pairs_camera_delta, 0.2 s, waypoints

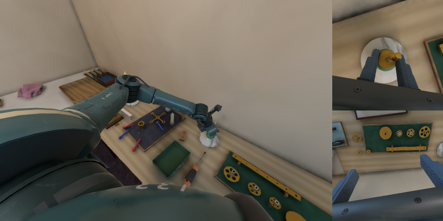R 444 67 102, 0 74 67, -84 -36 40, 110. L 249 113 614, 52 51 69, 30 65 -70, 30. Base. Head 32 42. Camera 577, 0 -74 -67

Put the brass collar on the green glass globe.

R: position x=+0 y=+0 z=+0 | L: position x=+0 y=+1 z=+1 grip=+15 | base forward=+0 left=+0 turn_left=+0.0
